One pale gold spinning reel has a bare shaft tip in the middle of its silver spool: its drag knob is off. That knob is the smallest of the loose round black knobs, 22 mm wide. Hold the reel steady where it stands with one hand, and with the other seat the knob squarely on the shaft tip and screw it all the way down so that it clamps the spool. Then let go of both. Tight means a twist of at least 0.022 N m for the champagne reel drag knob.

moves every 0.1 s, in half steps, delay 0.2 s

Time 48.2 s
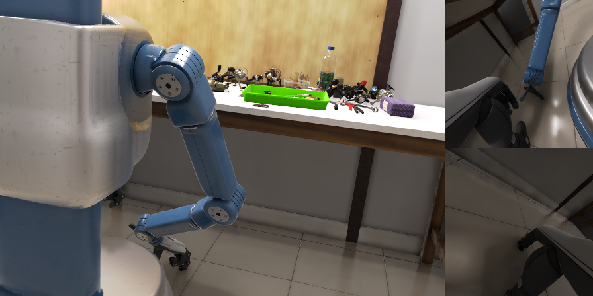C516 R461756658501600501574499567136t521485675i534646678m508649678r486557594l470555585e511638572 L399682641500600500408500460020t524463655i524405657m509438606r486443594l470445585e265609601

Rm500497500
hold
Rm501497500
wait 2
Rt501499500
Rm500496501
hold
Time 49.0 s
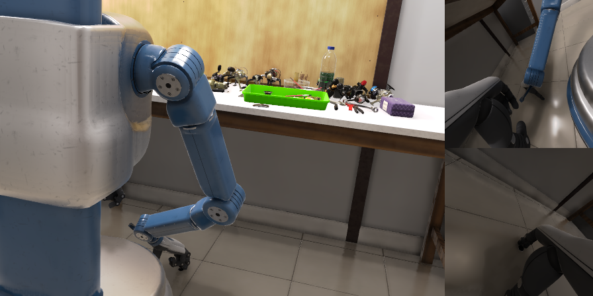C516 R461756658501600501575499566136t521485675i534646678m509650677r486557594l470555585e511638571 L399682641500600500408500460020t524463655i524405657m509438606r486443594l470445585e265609601

hold
R502498500
R505494503m500496501
R511476504
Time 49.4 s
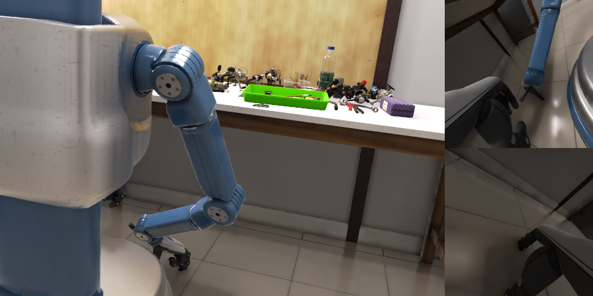C516 R461756658501600501575499566136t522484675i534646678m509649678r486557594l470555585e511638571 L399682641500600500408500460020t524463655i524405657m509438606r486443594l470445585e265609601

R516452503m500501500
R535436491500498502500t499500500m500503499e564476487
R561434474498496502500t499502501i500501500m500501500e587466476
R580440462498496502500t500505501i500497500m500496499e596460461
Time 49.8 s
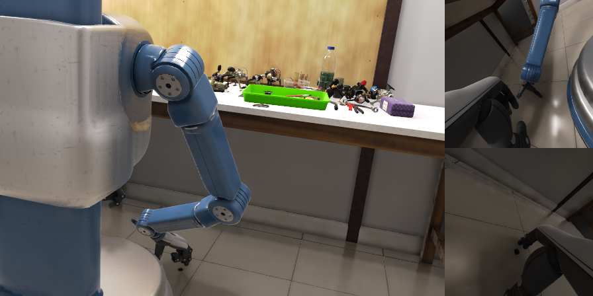C516 R464749658500600501575499566136t522484675i534646678m509647678r486557594l470555585e515636571 L399682641500600500408500460020t524463655i524405657m509438606r486443594l470445585e265609601

R585446459498496502500t500508501i500493500m500492500e594458455
R589450456498496502500t500509501i500491500m500490500e592454452 L514508503500498500500
R589452456498496502500t500510500i500491500m500490500e589448450 L531522507500496500500
R590452454498494502500t500510500i500490500m500490500e585444449 L550536513500494500500
